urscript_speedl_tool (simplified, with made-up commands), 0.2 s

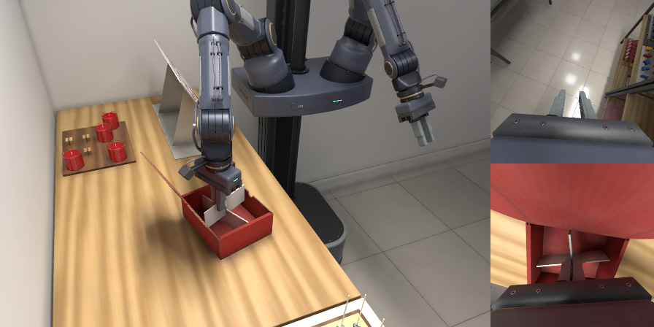R -62 642 732, 0 100 0, -76 -1 65, 2. L 510 576 937, 36 82 -44, -78 0 -63, 26. Base. Camera 726, 0 58 82, 100 0 0

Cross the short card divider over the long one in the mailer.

right: speedl(in_tool([-0.001, 0.006, 0.018, 0.06, -0.01, 0.00]), a=5)
right: rq_move(255)
left: speedl(in_tool([0.000, 0.000, 0.000, 0.00, 0.00, 0.00]), a=5)
left: rq_move(195)
set_base([0.000, 0.000, 0.00])
